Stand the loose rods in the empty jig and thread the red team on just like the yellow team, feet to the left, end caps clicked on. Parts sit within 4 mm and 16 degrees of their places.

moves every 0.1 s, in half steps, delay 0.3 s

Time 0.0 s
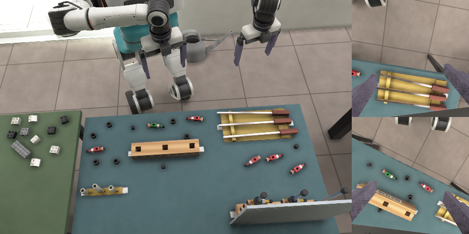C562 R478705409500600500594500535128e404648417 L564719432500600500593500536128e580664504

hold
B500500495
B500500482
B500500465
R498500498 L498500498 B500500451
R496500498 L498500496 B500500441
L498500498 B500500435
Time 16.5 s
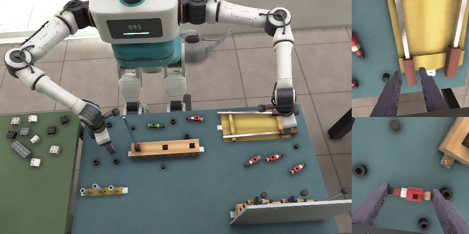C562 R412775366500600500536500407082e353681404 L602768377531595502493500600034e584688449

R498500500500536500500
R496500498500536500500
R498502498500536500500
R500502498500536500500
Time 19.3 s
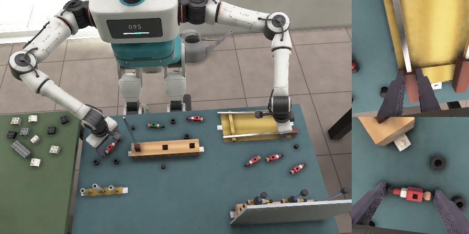C562 R413783365500600500439500420092e356683403 L602779377531595502494500600021e583690446

R496468535486486477460 L420450488500500522500
R494478537483484474460 L400462485499500528500
R494484537485482471460 L394474483497500532500
R496488537485482471500 L394482485498500534500
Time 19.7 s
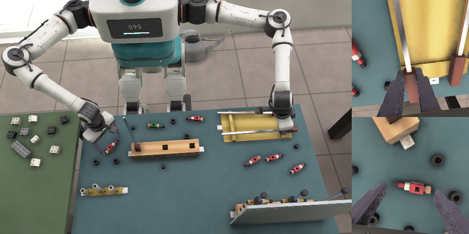C562 R412775368506600496442500418092e349680407 L598771376527596501494500600021e583689448

R496490535487482471500 L398486485498500536500
R494490535489482469466 L402488484498500536500
R494492535489482469500 L406486484496500537500e495494490
R494492537489482469500 L408486486496500537500
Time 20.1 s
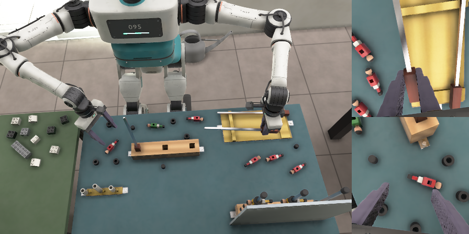C562 R411771376527595485454500411071e331682421 L575764373504600500494500600021e583688447

R494492539491482471500 L412486485498500536500
R494492537493482473500 L412488487498500536500
R496494535493484475500 L414486487496500537500
R495502529496488480500 L414486487496500537500
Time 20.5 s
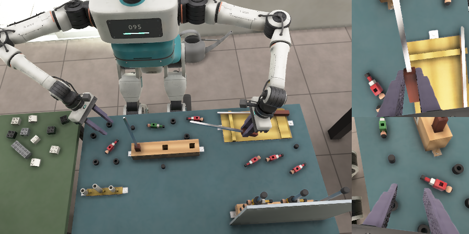C562 R410769384551584482466500406039e319688439 L553761370476597498494500600021e582687445

R496510521497492488500 L414486485498500536500
R499508510 L414488485498500536500
L412488487498502536500
L410486488496502537500
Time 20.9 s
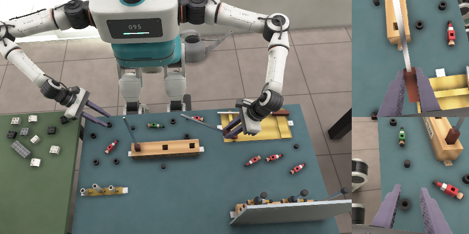C562 R408768391567572485477501403037e314692452 L534758367451587497494500600021e581690442

R500502500 L406484486498500536500e490514481
L404484484498500536500
L402484484498500534500
L398486485498500534500
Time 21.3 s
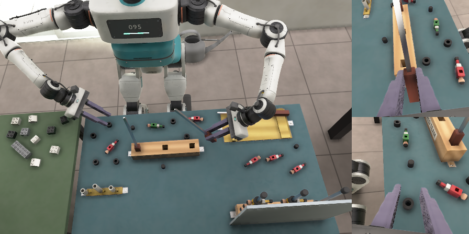C562 R408769393569571485479500402037e314693453 L514756364429570497495500600021e579694438

L398486485497500532500
L406490484497498528500
L418496487498498522500
L441506492500500514500
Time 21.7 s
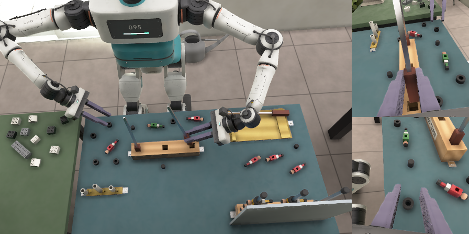C562 R408770393569571485479500402037e314693453 L492752361412548496495500600021e575700432

L461514496499500508500
L482510500
L496504500
hold
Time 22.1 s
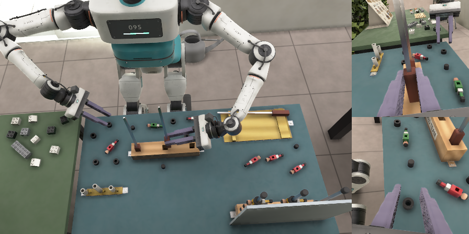C562 R408770393569571485479500402037e314693453 L474752359406533496495499600021e569708426

hold
L500508502
L500516502500502502500e496502498
L500518500
L500520500
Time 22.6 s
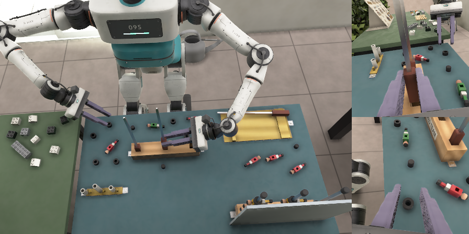C562 R408770393569571485479500402037e314693453 L471753359405531495495500600021e568709425

L500532502
L502544500500498498500
L500544500
L500538500500500498500
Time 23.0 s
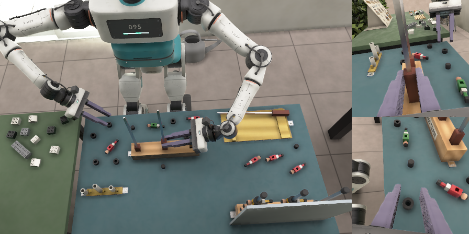C562 R408770393569571485479500402037e314693453 L471757359405530496496500600021e567711425

L500522500
hold
hold
L502504500500500500513
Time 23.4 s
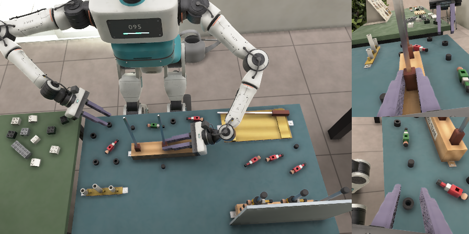C562 R408770393569571485479500402037e314693453 L471765359405531495495500600021e565715424

L502500500
hold
hold
L500498500
L504498500
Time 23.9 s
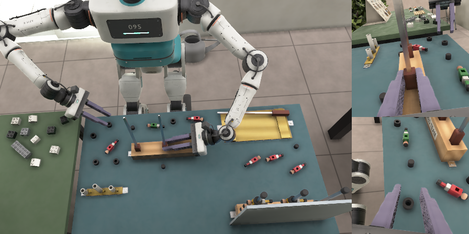C562 R408770393569571485479500402037e314693453 L471766359405530496496500600021e565715424

L526492501
L553486506500500498500
L578488516500500486500
L593492524501502474500
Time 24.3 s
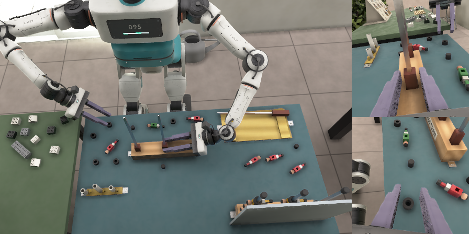C562 R408770393569571485479500402037e314693453 L472766359405531496496500600034e565715424

L598496532503502468500e540444536
L594500534502502466500e537444540
L590502533502502466500e530452539
L584504531502502464500
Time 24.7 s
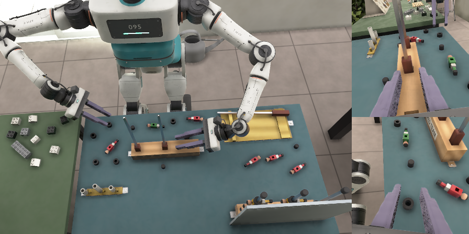C562 R408770393569571485479500402037e314693453 L488764362409541496496501600034e572708431

L580502530502502464500
L577502528502502464500
L573504528502502464500
L571504527502502464500
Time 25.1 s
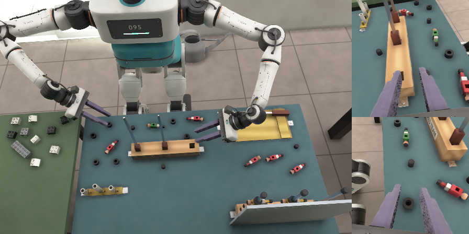C562 R408770393569571485479500402037e314693453 L506764368421561497496500600034e580698440

L571502527502502464500
L571502527502502464500
L571502527502502464500
L569502525502502464500
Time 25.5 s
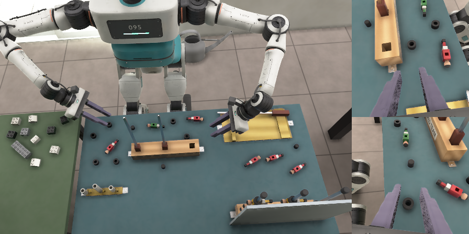C562 R408770393569571485479500402037e314693453 L525764375443582498498501600034e583693447

L569502525502502464500
L571502527502502464500
L571502527500502464500
L571502527500502466500e504494520
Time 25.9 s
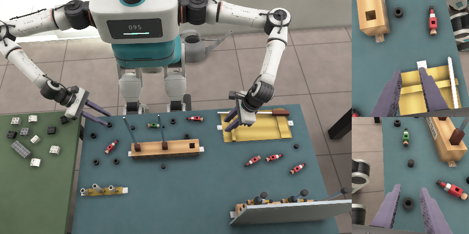C562 R408770393569571485479500402037e314693453 L541765380468595499499500600034e585691452

L573502528502502464500e504494520
L575502528502502464500e504500520
L580502530500502464500e505504524
L582502529500502464500
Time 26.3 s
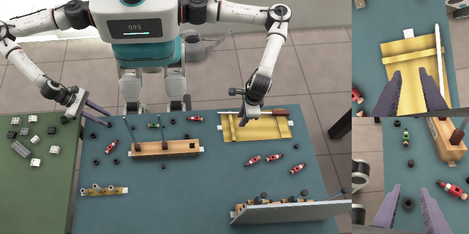C562 R408769393569571485479500402037e314693453 L557765386495600500500500600034e586690457

L586502533500502464500
L590502535500502464500
L588502533501500468500
L578504530501500474500
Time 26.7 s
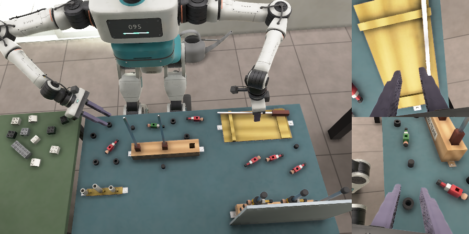C562 R408770393569571485479500402037e314692453 L575765392522597499502500600034e587690462

L556510520500502482500
L534516512499502488500
L517512506499500494500
hold
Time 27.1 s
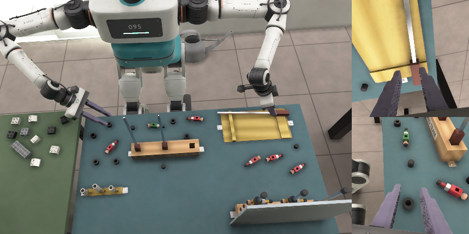C562 R408770393569571485479500402037e314692453 L592766398543590499503500600034e587691470

hold
hold
R500524498500500498500 L498524500
R498548498 L498546500
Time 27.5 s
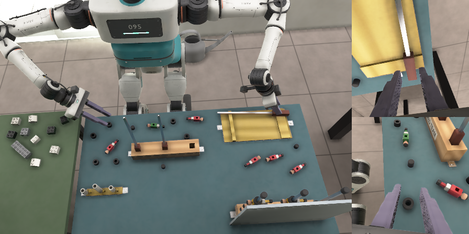C562 R408770393569571485479500402037e314692453 L598768401550587498503500600034e587691471

R500552498 L498548500
R500542500500500500463 L500540500500500498466
R500526500 L500524500
R500510500 L500508500
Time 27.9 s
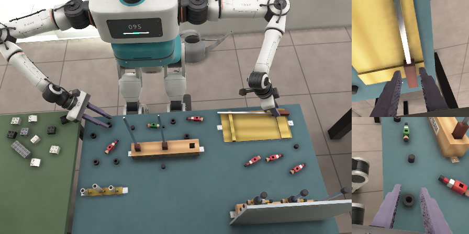C562 R408776392569570485479500402037e315694451 L598775401550587498503500600034e587691470

L500502500
hold
hold
R500496500 L498496500
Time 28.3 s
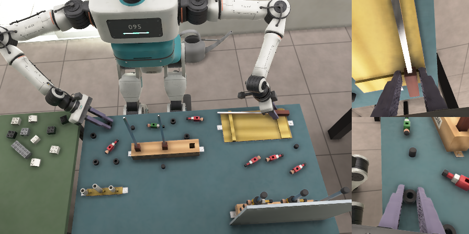C562 R408781392570570485479500402024e315696449 L598779401550586498503500600023e587692467

R504472498500502500500 L496472498500500502500
R511444493500506500500e495478509 L487446495500500504500
R531426485500512500500 L458442482500500516500
R550418477500518500500 L428450467501498528500
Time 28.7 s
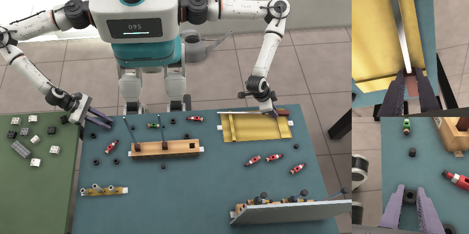C562 R408780392569570485478500402024e315696449 L598778401550586499503500600021e587692468

R559416472500524500500 L415464461502498534500
R563418469500528500500 L415476461502498536500
R565418467502530498500 L420484462500498538500
R565420467502532498500 L424486466500498538500e497490474
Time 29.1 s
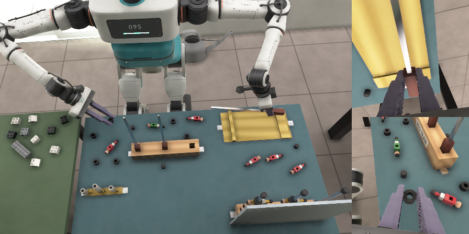C562 R416763388567571477468500405024e315691448 L586766396536593499503500600021e587691467

R565420467500534498500 L426486468498498536500
R563420467500536498500 L428488467498498536500
R563422467500536498500e566452424 L432490469500498538500
R563420467500534500500e579438427 L435488471500498538500e496494478
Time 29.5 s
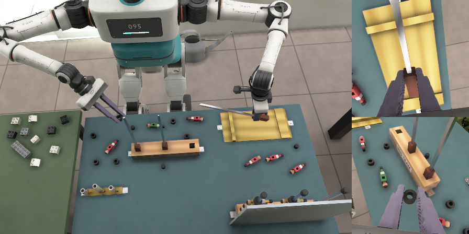C562 R430745381560571463447500415024e321683436 L569763388509600500501499600021e586690460

R563420467500534500500e589436434 L432486469498498536500
R561420467500534498500e595436446 L432486469498498536500
R561422467500534498500e598434459 L433490473500498538500
R561422469500532500500 L435488471498498538500
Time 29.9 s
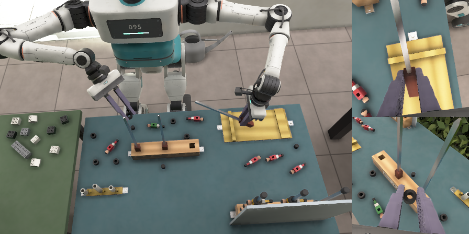C562 R444727373548571449427500431024e335673419 L553760382480598500500500600021e585689455

R560426473500528500500 L432486469498498536500
R554432474500524498500 L430486469498498536500
R544444477500518498500 L428486469498498536500
R533458484500512500500 L426486468498498538500
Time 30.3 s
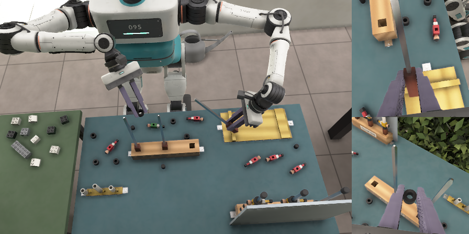C562 R458710366534571438412500452024e357658409 L538758375453588500498500600021e584689450

R517478492 L422484464498498538500
R506492497 L418484463498496536500e484512462
L418486465497496532500e482518462
L424488468497498528500e482520468
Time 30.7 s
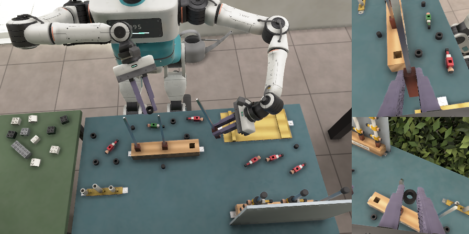C562 R467699362526571435407500463024e373650408 L522755368430571498497499600021e582692443

L439502478498498520500e485520475
L458508486499498512500
L477506494
hold
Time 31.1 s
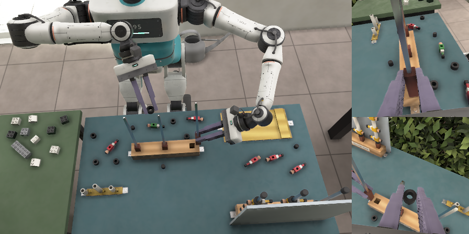C562 R467699362526571435407501463024e374650408 L504752361415553496496500600021e578696435

hold
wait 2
L502506502
L502514504500502502500
L502518502
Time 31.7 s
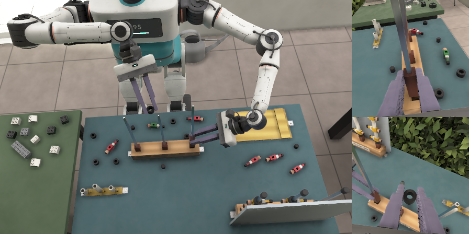C562 R467699362526571435407501463024e374650408 L500753360414550496495500600021e576699433

L500520500
L498530500
L500542500500500498500
L500544500
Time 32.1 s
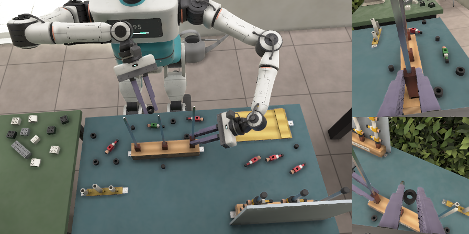C562 R467699362526571435407501463024e374650408 L501756360413549496496500600021e576700433

L500538500
L500522500
hold
hold
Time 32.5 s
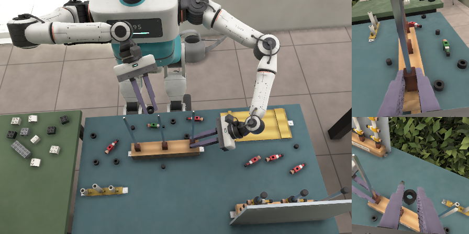C562 R467699362526571435407501463024e374650408 L500764360413550497496499600021e574703431

hold
R515482490500506500500 L500502500500500500513
R530466481500510500500 L500498500
R534474476500510500500
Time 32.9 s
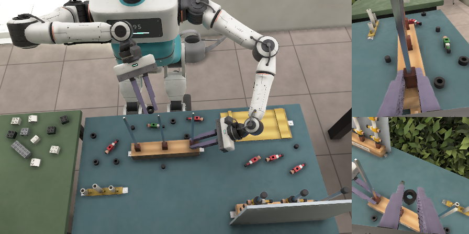C562 R467699362526571435407501463024e374650408 L500766360413550496496500600021e574704431

R524492475498506500500
R510500485 L500498500
R504502496 L504498502
L522494502
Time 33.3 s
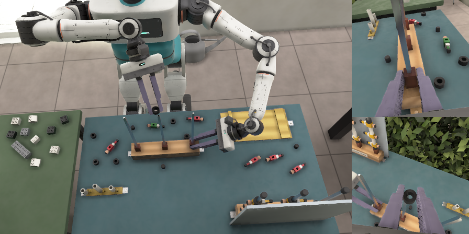C562 R472694358522571433405500469024e381648408 L500766360413550497496500600034e574704431

R500500500 L542490501
L550490499499506494500
R500500500500502500500 L550494497501514488540
L538498496500514486540
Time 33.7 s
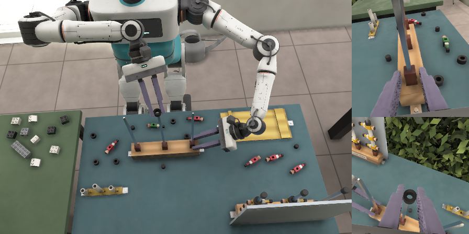C562 R473694357522571433405500469024e383648407 L504765360413550496496500600034e574704431

L526500497501512488540
L514502499499506494540
L504500498500502498533
hold
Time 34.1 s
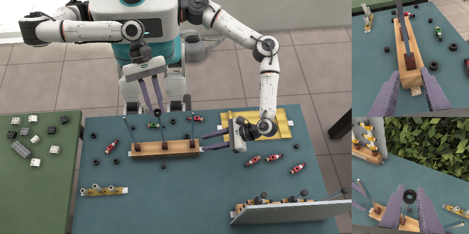C562 R473694357521571433405500470024e384648407 L513764360418557503504500600051e573702429

hold
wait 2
R502510500 L518504496499506494500
R502520502502498500500e500502498 L537506490499514486500
R502524502 L547504487498522480500
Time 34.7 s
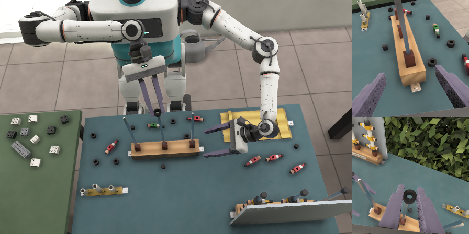C562 R473694357521571432405500470024e384648407 L514764359419558505506500600094e572702428

R498526500 L549504487495526476500
R500542500 L549506489495526474500
R500560500 L547506489493526475500
R500586500 L545504487493526475500
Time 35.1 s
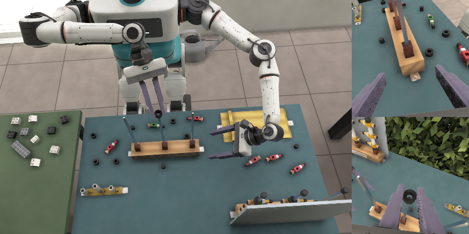C562 R474697357522571433405500469024e384648407 L521765357425565512516500599094e567701422

R500602500 L543506487491528475500
R500610502504500502500 L541506488489528477500
R500610502e516542480 L541506490489526477500
R500610502e518544482 L539506488487526477500
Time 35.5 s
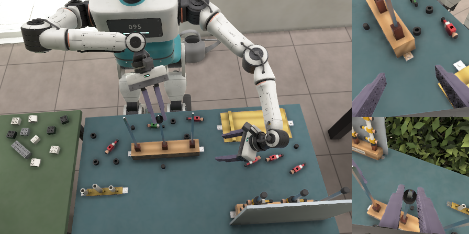C562 R474709357522570432405501469024e384653404 L532766355442579522535500594094e559698413

R500610502e518554480 L539504488486526477500
R500612504504500502500e518554482 L539504488486526479500
R500608504 L543506487484526480500e513476505
R500598504 L545506489484526480500
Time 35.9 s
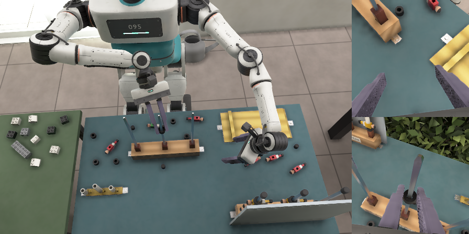C562 R474730357522571433405500469024e387662400 L541767352462589524554500584094e554695409

R500586504 L543504487482526482500
R500570504 L545506487482526484500
R502550502 L547504487480526484500
R502522502 L547506487482524486500
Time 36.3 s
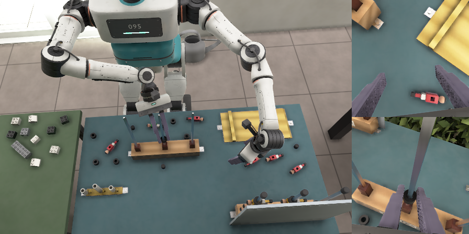C562 R474749357521571433405500470024e391673396 L549768350479596520568500573094e557690411

R501506506502498500500 L543508487485522488500
R500504504 L533516488487516491500
R500504504502500500500 L523516493491510495500
L512512497496504498500
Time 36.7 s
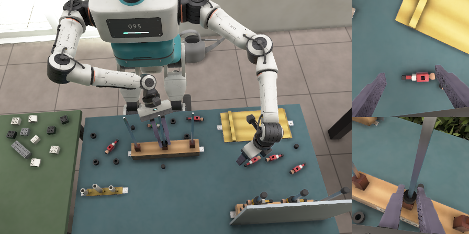C562 R474760357521571433405500470024e392679395 L560769347495600507583500556094e562687416

hold
L500500500
hold
R502504502502500500513 L500504500
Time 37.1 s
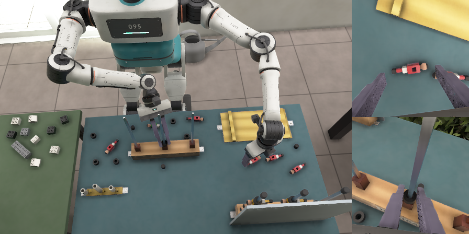C562 R474759357522571433405500469024e392679395 L566772345500600500588500548094e565688418

R502502502 L498524500
L498546500500498498500
L500550500
L500540500500498500460
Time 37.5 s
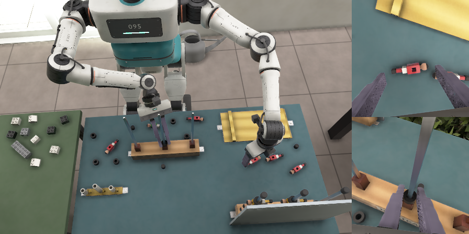C562 R474759357522571433405500470024e392679395 L566772345500600500587500548094e565688418

L500524500500500500460
R498498504 L500510498500500500460
R489492525
R477486547500498500500e486482503 L500500500500500500460
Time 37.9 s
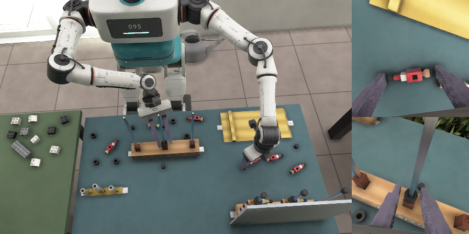C562 R474760357522571433405501469037e392680395 L565782345500600500587500550094e564692417

R454492557500496500500e466482504 L500498500498500500490
R430502558500494500500e442486504 L500496502500500500490
R415510549500490500500 L494478503500496500490
R407516534500488500500 L487462505500488500500
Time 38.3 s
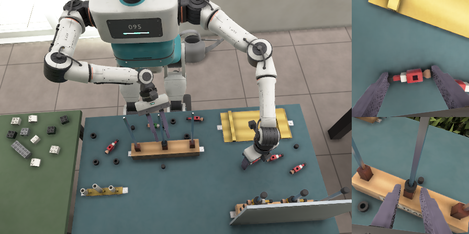C562 R470758364523571433405501468037e390678396 L565783345500600500587500549082e563693417

R405520510500488500500e392498524 L481466510500478500500e509472511
R408522484500488502500e387498534 L473480515500468500500
R417518457500488502500e378520547 L471490515500464502500
R425518440500488500500e385536555 L471494515500462502500
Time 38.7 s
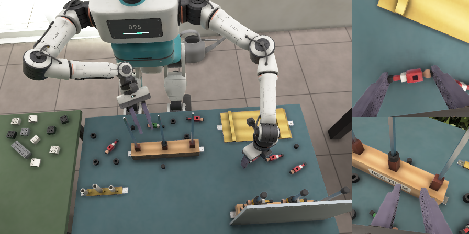C562 R451760374528571435408501461037e372676398 L563777346500600500583500555082e565691418

R434516427500488500500e405540554 L473496513502462500500
R439514420500488500500e429542550 L475498511502462500500
R446514425500490500500e450534540 L475500513500464502500
R455512436500492500500e474516523 L477500513500464500500
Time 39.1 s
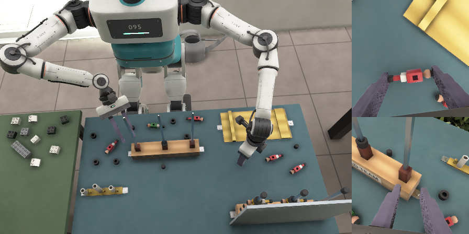C562 R433764364534571438412501452037e347680408 L557775349500600500565500576082e568687421

R469514455e487518511 L477498511500462500500
R481520472e492526505 L475500511500462500500
R491514487 L477500511500462502500
R496504496 L479498510500462502500
